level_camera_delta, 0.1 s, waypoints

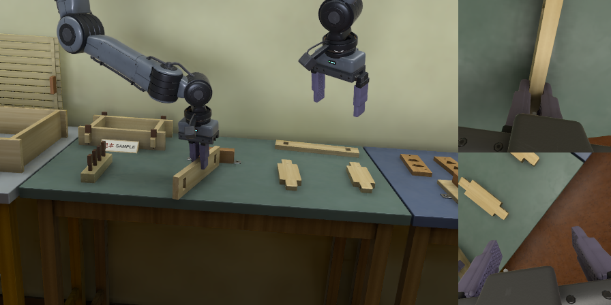R 253 211 1030, 17 93 32, 71 11 -70, 94. L -53 432 1204, 6 98 17, 94 0 -34, 15. Base. Camera 484, 2 31 95, 100 -6 0

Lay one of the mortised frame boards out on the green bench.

R500500500499500500500 L500503500500500500519
